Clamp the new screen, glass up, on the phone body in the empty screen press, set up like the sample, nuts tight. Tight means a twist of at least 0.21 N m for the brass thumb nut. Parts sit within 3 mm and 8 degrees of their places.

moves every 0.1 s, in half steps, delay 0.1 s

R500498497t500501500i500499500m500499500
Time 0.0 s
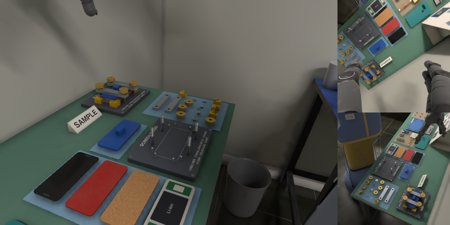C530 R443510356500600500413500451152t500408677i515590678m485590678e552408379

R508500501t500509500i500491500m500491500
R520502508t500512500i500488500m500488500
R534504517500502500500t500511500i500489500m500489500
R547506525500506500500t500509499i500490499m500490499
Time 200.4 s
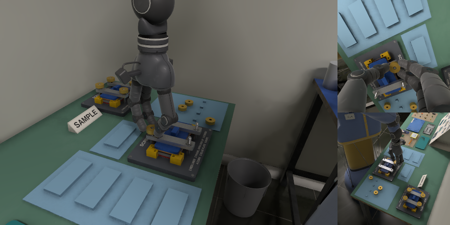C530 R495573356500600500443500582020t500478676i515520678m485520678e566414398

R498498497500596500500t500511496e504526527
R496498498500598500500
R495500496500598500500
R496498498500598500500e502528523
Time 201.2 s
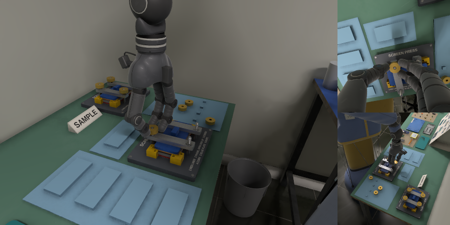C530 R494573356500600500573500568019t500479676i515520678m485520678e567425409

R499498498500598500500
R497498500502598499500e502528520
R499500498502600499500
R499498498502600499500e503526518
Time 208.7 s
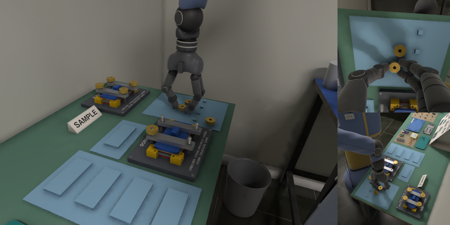C530 R516584407500600500594500465020t500478677i515521678m485519679e604438432

Rt500510496i500494498m500493497
Rt500512495i500491497m500491496
R498496497
R497486492t500511496m500491497
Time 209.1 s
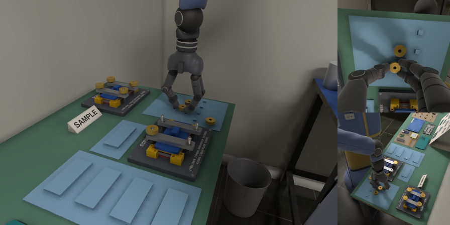C530 R516584407500600500594500465017t500480676i515520678m485518678e603439432

R494476485500490500500
R489470471500464500500
R485468462500438500500e478466476
R481470457500416500500e472458468
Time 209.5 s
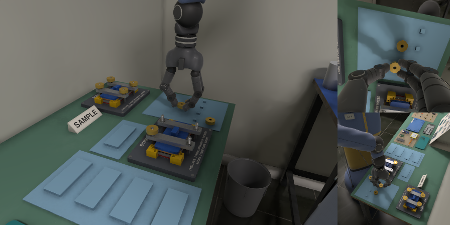C530 R514579402500600500599500488017t500480676i515520678m485519678e601433429

R480472455500404500500e472458468
R480474455500400500500e471464469
R481474457500400500500e472464468
R481474457498398501500e474464467
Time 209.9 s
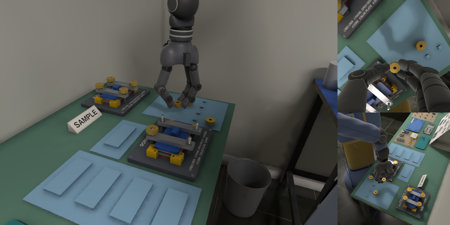C530 R510574393500600500582500557017t500480676i515520678m485519678e594424421

R482474454498398501500e473464465
R482472454500398500500e474464464
R482474454500398500500e473466463
R480476455498400501500e475466461
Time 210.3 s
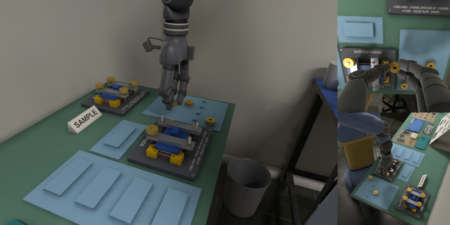C530 R506568384500600500520500598017t500480676i515520678m485519678e588415412

R479478453498402501500
R480482451500410500500
R482490454500426500500
R487506468500456500500
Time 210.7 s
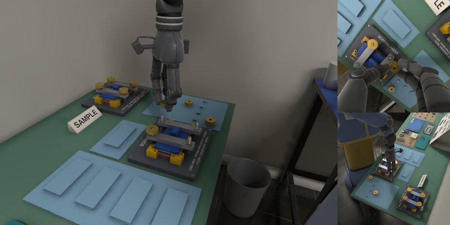C530 R502565375500600500461500592017t500480676i515520678m485519678e583410405

R492514481498484501500
R496510491
R499502496
R500498497500500500500
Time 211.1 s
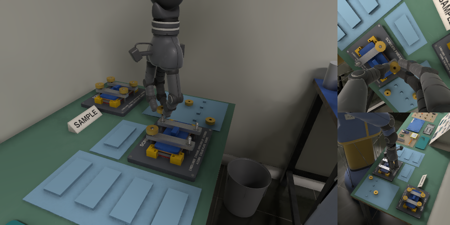C530 R501568372500600500450500586017t500480676i515520678m485519678e579410404

hold
hold
hold
R500502497
R502506496
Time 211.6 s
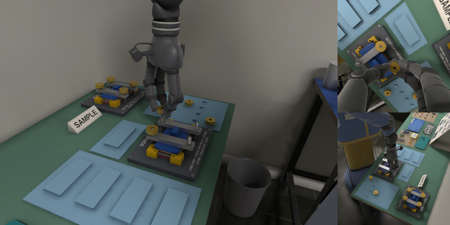C530 R501568372500600500450500586017t500480676i515520678m485519678e579411404

R500508497
R500508497
R500508497
R500508497
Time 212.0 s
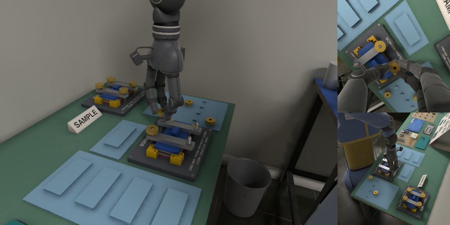C530 R501570372500600500450500586017t500480676i515520678m485519678e578412405

R499508498e492504499
R498508497e492504499
R499508496
R500506497
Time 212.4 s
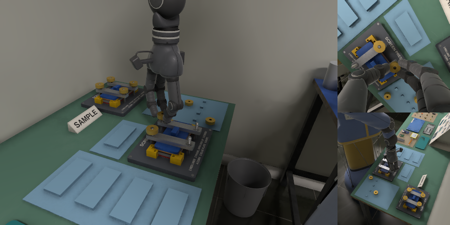C530 R501572372500600500450500586017t500480676i515520677m485519678e577413404

hold
R500498497
hold
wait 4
R498500497500528500500
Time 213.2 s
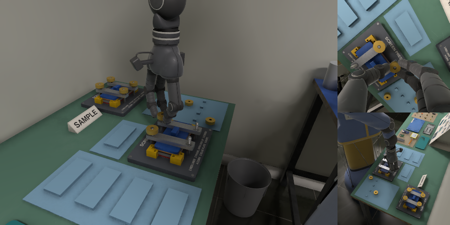C530 R501572372500600500450500586017t500480676i515520677m485519678e577413404

R496500498502558499500
R496500498502582499500e501524522
R496500498500594500500
R494500499500600500500e507528527
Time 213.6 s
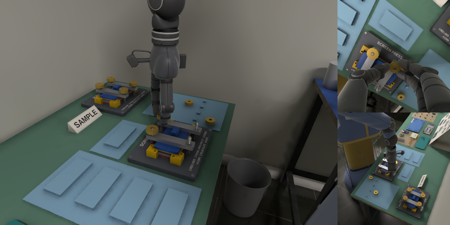C530 R501572372500600500502500600017t500480676i515520677m485518678e577417409

R496500501500602500500
R497500500500602500500e505528524
R497500500500600500500
R497500500500600500500
